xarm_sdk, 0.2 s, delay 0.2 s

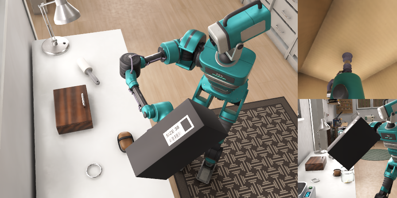R 572 42 344, 61 79 -4, 9 -12 -99, 0. Camera 1100 172 1269, -56 -30 -77, -51 86 3
arm.set_servo_cartesian([572.5, 42.3, 343.6, -92.1, -8.4, -37.4])
arm.set_gripper_position(0)

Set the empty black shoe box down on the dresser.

arm.set_servo_cartesian([594.6, -29.1, 333.3, -112.5, -6.0, -43.5])
